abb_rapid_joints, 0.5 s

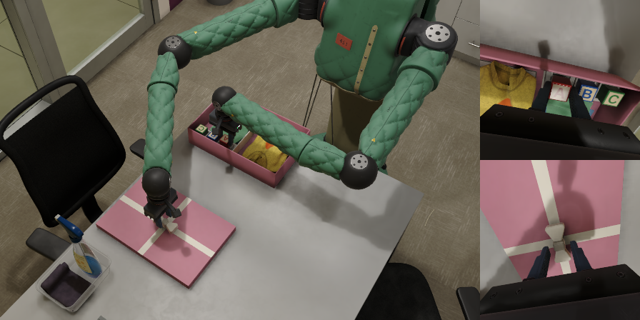R joints 85 31 -95 67 -91 81 -54, 984 -237 825, 0 0 -100, 100 0 0, 40. L joints 79 4 -90 100 78 -91 96, 600 -259 843, 0 0 -100, 1 -100 0, 35. Torso joints 611. Base. Camera 1609 476 2324, -51 -34 -79, -56 83 1
T_ROB_R: MoveAbsJ [85.2,31.4,-94.6,66.8,-91.4,81.4,-54.3], vmax, fine, tool0;
T_ROB_R: g_MoveTo 40.0;
T_ROB_L: MoveAbsJ [79.1,4.2,-90.2,100.2,78.2,-90.8,96.2], vmax, fine, tool0;
T_ROB_L: g_MoveTo 35.0;
Set_torso [610.8];
Set_base [0.0,0.0,0.0];

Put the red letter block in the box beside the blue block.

T_ROB_R: MoveAbsJ [84.5,31.1,-94.7,66.3,-91.6,80.8,-54.5], vmax, fine, tool0;
T_ROB_R: g_MoveTo 37.0;
T_ROB_L: MoveAbsJ [78.9,4.2,-90.3,100.0,78.1,-90.7,96.1], vmax, fine, tool0;
T_ROB_L: g_MoveTo 0.0;
